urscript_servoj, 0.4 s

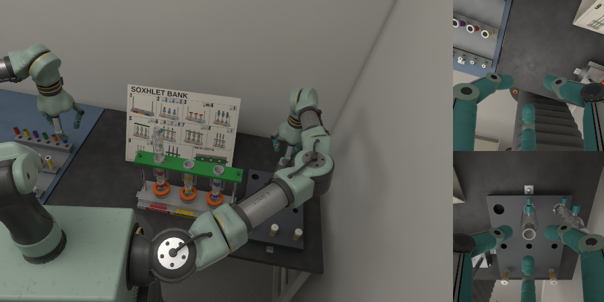R joints 107 61 -113 62 -112 105 -84, 517 -559 188, 1 0 -100, -65 -76 -1, 46, tips 0 -31 146, 27 15 147, -27 15 147. L joints 112 34 -100 98 -107 109 -22, 497 158 269, 0 0 -100, 64 -77 0, 44, tips 0 30 147, 26 -15 147, -26 -15 147. Torso joints 342. Base. Camera -226 -254 1008, 67 -9 -74, -2 -99 10
servoj([1.8760, 1.0711, -1.9724, 1.0853, -1.9556, 1.8305, -1.4650]) # right
rq_move(173) # right
set_thumb([0.000, -0.031, 0.146]) # right
set_index([0.027, 0.015, 0.147]) # right
set_middle([-0.027, 0.015, 0.147]) # right
servoj([1.9472, 0.5908, -1.7407, 1.7188, -1.8700, 1.8993, -0.3844]) # left
rq_move(177) # left
set_thumb([0.000, 0.030, 0.147]) # left
set_index([0.026, -0.015, 0.147]) # left
set_middle([-0.026, -0.015, 0.147]) # left
set_torso([0.342])
set_base([0.000, 0.000, 0.0000])

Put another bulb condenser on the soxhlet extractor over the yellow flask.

servoj([1.7726, 1.0824, -1.9409, 1.0953, -1.9243, 1.7258, -1.4131]) # right
set_index([0.026, 0.015, 0.147]) # right
set_middle([-0.026, 0.015, 0.147]) # right
rq_move(176) # left
set_base([0.000, 0.000, 0.0003])
